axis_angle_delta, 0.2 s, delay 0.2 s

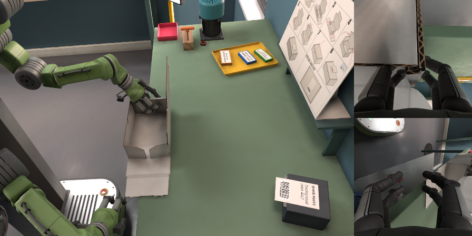R 410 -271 823, 7 70 -71, 7 70 71, 41, tips 19 -29 146, 18 28 146, -18 28 147, -18 -28 146. L 515 156 856, 60 -1 -80, 1 100 0, 3, tips 19 10 145, 18 -9 146, -18 -9 145, -18 11 145. Base. Camera 654 -667 1633, -5 69 -72, 100 -1 -8

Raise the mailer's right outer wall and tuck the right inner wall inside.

right position: 0.3 0.0 -0.2; gripper: 4.1; thumb: 0.0 0.0 0.0; index: 0.0 0.0 0.0; middle: 0.0 0.0 -0.1; ring: 0.0 0.0 0.0
left position: 0.0 0.0 -0.1; rotation: 0.30 0.79 -0.54 0.1; gripper: 0.0; thumb: 0.0 0.0 0.0; index: 0.0 0.1 0.0; middle: 0.0 0.1 0.0; ring: 0.0 -0.1 0.0
base: 0.0 0.0 0.0
